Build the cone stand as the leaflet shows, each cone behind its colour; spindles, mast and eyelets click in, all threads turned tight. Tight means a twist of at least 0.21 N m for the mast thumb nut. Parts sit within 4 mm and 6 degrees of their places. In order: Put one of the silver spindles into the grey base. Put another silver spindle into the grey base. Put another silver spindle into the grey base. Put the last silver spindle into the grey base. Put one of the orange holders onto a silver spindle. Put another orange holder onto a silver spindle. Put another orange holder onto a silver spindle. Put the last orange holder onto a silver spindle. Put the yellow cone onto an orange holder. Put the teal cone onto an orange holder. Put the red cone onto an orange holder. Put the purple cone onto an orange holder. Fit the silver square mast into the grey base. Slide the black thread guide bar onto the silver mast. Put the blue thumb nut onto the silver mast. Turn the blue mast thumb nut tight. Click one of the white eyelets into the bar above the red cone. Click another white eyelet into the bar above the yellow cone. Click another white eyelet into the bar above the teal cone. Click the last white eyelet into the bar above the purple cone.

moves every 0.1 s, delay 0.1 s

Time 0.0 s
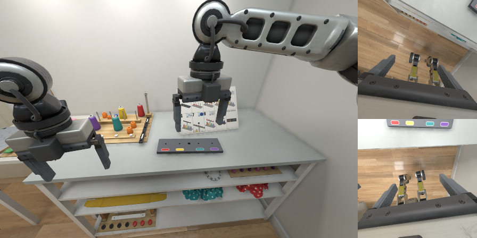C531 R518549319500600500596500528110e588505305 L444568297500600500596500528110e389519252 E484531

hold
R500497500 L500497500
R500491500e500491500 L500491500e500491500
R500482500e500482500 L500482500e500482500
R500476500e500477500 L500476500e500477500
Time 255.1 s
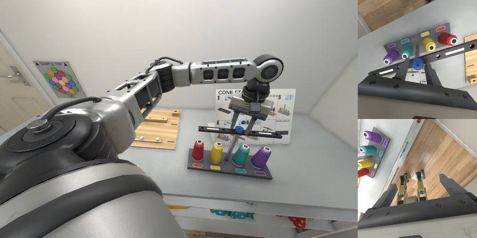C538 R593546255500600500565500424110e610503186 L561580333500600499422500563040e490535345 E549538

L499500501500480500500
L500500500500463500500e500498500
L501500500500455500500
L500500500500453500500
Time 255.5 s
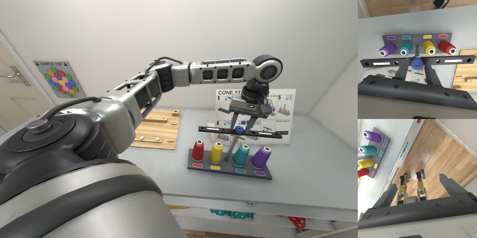C538 R593546255500600500566500424110e610503186 L561580333500600499405500531040e490535345 E549538

L500501500500453500500e499497500
L500500500500453500500
L500499500500453500500
L500500500500453500500
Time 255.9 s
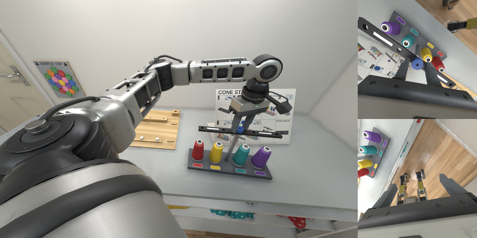C538 R593546255500600500565500424110e610503186 L561580333501600500407500462040e490534345 E549538

L500500500500453500500
L500500500500457500500
L500500500500473500500
L500500500500490500500
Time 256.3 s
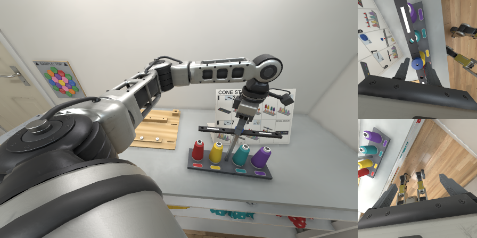C538 R593546255500600500565500424110e610503186 L561580333501600500448500414040e490534345 E549538

L500500500500498500500
hold
hold
L500500500500500500504
hold
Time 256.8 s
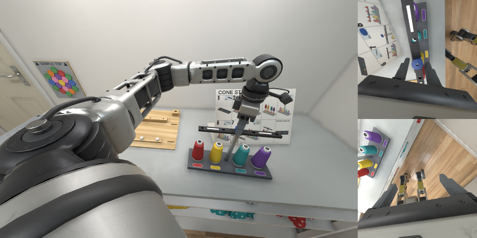C538 R593546255500600500565500424110e610503186 L561580333501600500452500412040e490534345 E549538

L500498500
L500490500
L499481500e498489500
L494475501e494486501
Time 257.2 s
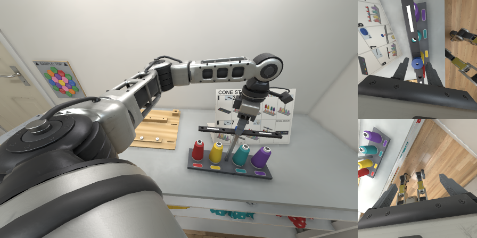C538 R593546255500600500565500424110e610502186 L561577333501600500452501412044e490532345 E549538

L488474503
L481479506
L474486508
L467494509500496500500
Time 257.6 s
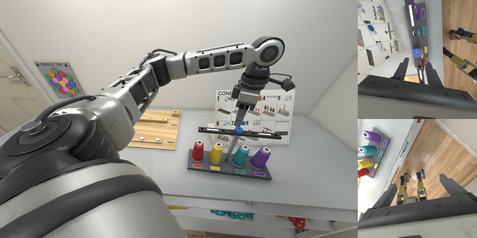C538 R593547255500600500565500424110e610503186 L554569335501600500452501412044e483530346 E549538

L463501510500491500500
L461507511500486500500
L460512512499483500500
L460515511499481501500
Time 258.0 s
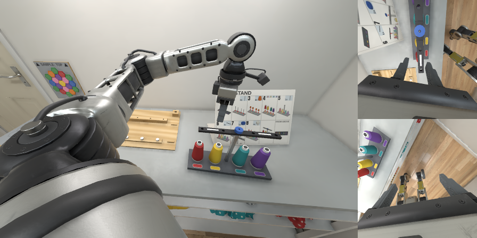C538 R593547255500600500565500424110e610503186 L541569339501600501463501407044e470531347 E549538

L460516511500481501500
L461516511500481500500
L461517511500481500500
L461518511500482501500
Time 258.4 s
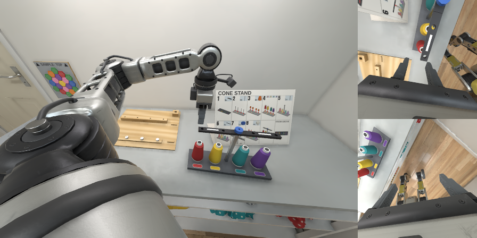C538 R593547255500600500565500424110e610503186 L521577344501600500494500400044e447535344 E549538

L461518511500482501500
L461517511500481500500
L461517511500481500500
L461517511499482500500
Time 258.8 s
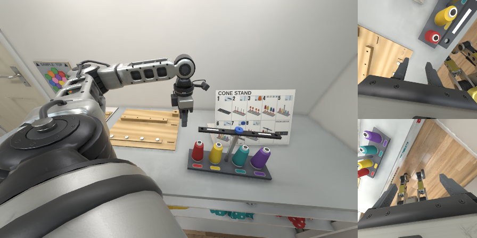C538 R593547255500600500565500424110e610503186 L506583348501600501518501402044e435536338 E549538

L461517510500482500500e469501478
L461517511500481500500e471501478
L461517511500481500500e474500478
L462517511500482500500e477498478
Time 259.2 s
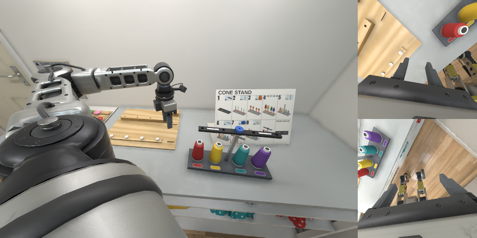C538 R593546255500600500565500424110e610503186 L490590352501600500545500411044e421535329 E549538

L461517511500482500500e479499478
L461517511500481500500
L461517511500481501500
L461517510500482501500
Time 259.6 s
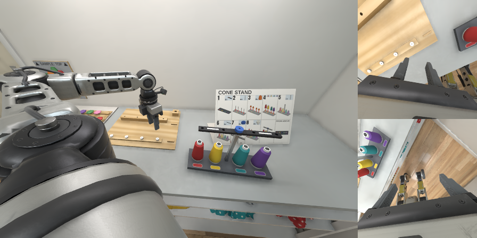C538 R593546255500600500566500424110e610503186 L471598358501600500570500429044e410534317 E549538

L461517511500482500500
L461517511500481500500
L461517511500481500500e492500487
L461517511500482500500e494502490
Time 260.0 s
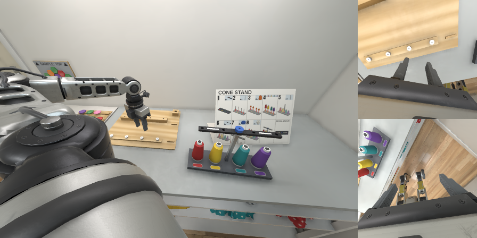C538 R593546255500600500565500424110e610503186 L456605362500600500585500448044e407533311 E549538

L461517511500482500500e495501491
L462517511500482500500e496500493
L463517510500482501500
L470513508500485501500
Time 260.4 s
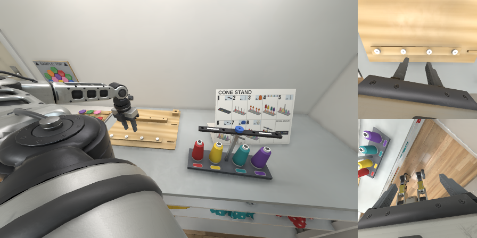C538 R593546255500600500565500424110e610503186 L437613367500600500597499476044e404533307 E549538

L478510506500489500500
L489505503
L497501501
hold
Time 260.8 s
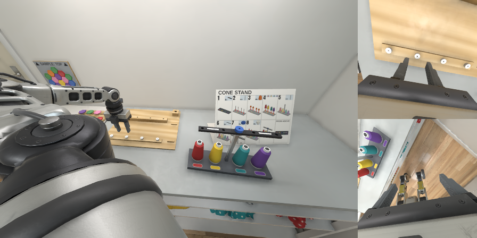C538 R593546255500600500565500424110e610503186 L429617369501600500599499489044e404534307 E549538

hold
hold
L500507500500500501491
L500514501
L500521501501499500500
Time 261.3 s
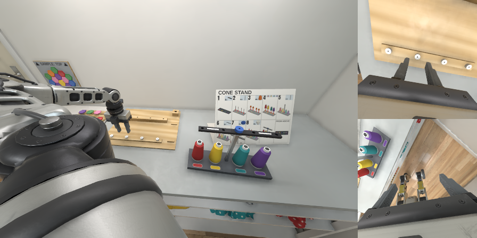C538 R593546255500600500565500424110e610503186 L429620369499600500599500489035e405534309 E549538

L500524500501499500500
L500521500
L500514500
L500507500
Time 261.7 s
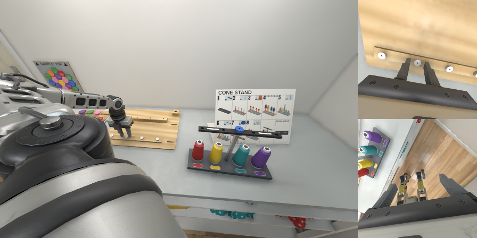C538 R593546255500600500565500424110e610503186 L429628369499600500600501490035e407535312 E549538

hold
hold
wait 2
L500500500500500500465
hold
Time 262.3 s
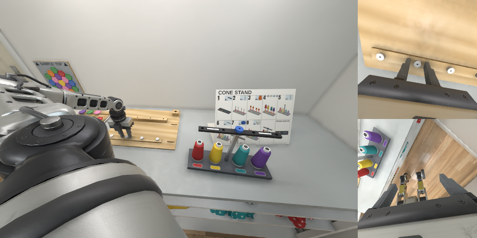C538 R593546255500600500565500424110e610503186 L429629369499600501600501490035e407535312 E549538

hold
hold
L500495500
L501487500
